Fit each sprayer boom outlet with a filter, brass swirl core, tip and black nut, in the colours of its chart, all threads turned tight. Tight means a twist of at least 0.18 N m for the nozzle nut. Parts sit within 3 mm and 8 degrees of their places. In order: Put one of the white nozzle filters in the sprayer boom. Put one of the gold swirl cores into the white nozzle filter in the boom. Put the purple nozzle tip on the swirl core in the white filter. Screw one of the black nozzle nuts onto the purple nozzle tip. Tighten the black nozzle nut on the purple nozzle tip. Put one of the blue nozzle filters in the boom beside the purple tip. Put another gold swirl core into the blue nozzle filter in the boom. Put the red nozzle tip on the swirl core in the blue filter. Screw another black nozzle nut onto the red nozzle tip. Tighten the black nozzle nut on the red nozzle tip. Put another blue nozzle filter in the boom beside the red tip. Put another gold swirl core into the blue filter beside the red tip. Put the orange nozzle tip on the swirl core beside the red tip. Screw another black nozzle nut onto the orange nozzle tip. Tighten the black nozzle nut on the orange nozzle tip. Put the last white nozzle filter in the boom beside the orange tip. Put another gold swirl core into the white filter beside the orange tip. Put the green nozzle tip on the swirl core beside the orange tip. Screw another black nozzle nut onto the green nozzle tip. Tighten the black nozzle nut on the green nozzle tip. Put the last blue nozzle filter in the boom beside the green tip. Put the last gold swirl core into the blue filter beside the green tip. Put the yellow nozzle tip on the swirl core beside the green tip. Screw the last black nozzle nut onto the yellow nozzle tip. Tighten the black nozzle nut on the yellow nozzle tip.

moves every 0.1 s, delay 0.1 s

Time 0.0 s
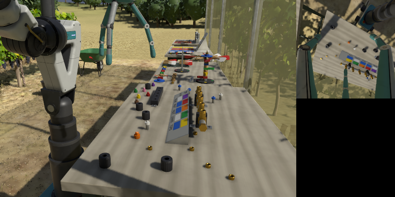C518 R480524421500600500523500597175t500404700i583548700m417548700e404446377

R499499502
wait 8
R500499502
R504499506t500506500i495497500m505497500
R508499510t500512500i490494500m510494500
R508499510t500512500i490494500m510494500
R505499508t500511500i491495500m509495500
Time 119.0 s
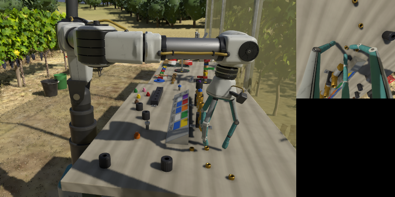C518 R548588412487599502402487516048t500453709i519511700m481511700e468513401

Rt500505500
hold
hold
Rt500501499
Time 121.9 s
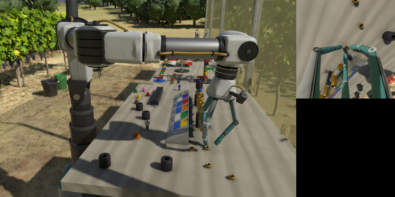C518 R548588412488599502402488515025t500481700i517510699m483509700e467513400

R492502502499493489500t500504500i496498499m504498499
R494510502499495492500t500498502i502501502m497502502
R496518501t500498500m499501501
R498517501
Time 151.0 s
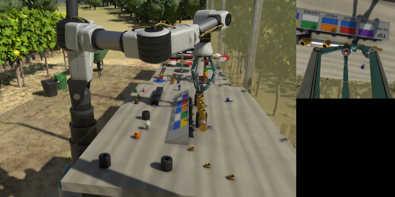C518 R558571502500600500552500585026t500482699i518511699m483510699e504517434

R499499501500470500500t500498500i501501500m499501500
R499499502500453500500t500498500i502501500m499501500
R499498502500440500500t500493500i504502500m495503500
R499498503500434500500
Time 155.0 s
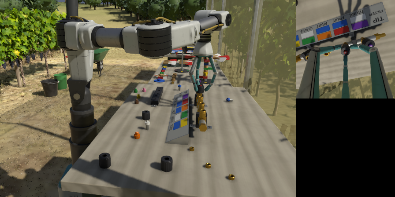C518 R558572502500600500582500557033t500477700i520511700m480511700e504513434

R499499501500510500500t500506500m505497500
R499499501500519500500t500501500i499500500m505497500
R499499501500534500500t500506497i492496497m507496497
R499499502499550500500t500515494i480489492m518489492
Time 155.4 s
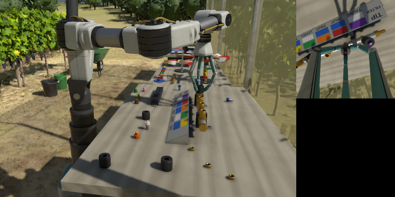C518 R558572502500600500589500545029t500479700i519510700m483510700e504513434

R499499502499562500500t500519493i476487490m522487490
R499499502500568499500t500518494m521487491
R499498502500570499500t500519494i476487490m523487490
R499498501500571499500t500521493i473485489m526485489
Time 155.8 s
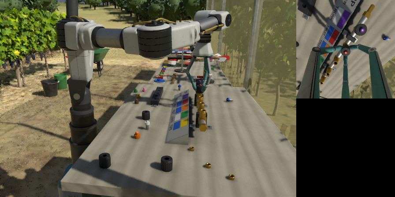C518 R558572502500600500599500489026t500481699i517510699m483509699e504513434

R500498501500571500500t500523492i470483487m529484487
R500498501500572500500t500524491i469482486m530483486
R500498501500572500500e499499498
R500498501500572499500
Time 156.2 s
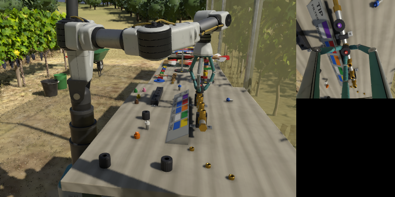C518 R558572502500600500553500415025t500481698i517510699m483509699e504514434

R500498501499572499500
R500498501499572500500
R500498501500572500500
R500498501500572499500
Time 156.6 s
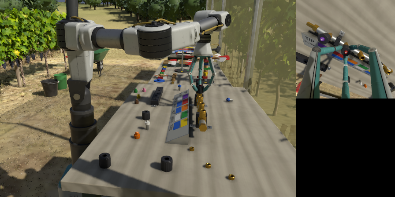C518 R558572503500600500476499403025t500482698i517510699m483509699e505514434

R499498500500572499500
R499498500500572499500
R499498500500572500500
R499498501500572500500
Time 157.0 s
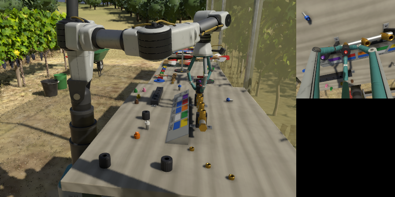C518 R558572503500600500413500450025t500482698i517510699m484509699e504515434

R499498501500571500500i469481486m531483486
R499498501500571500500
R499498501499571500500
R499498501499572500500
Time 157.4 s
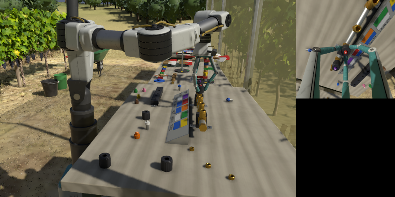C518 R558572503500600500404500528025t500482698i517510699m484510699e504516434

R499498501499572500500e499500499
R499498501500572499500
R498498501500572499500
R498498501500572500500
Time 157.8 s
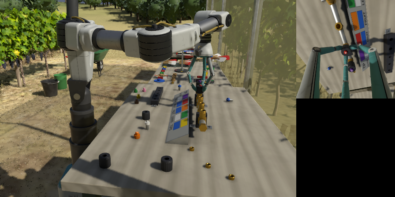C518 R559572503500600500453500588025t500482698i518509699m484510699e505516434

R499498501500572500500
R499498501500572500500
R499498501499559500500
R499498502499538500500
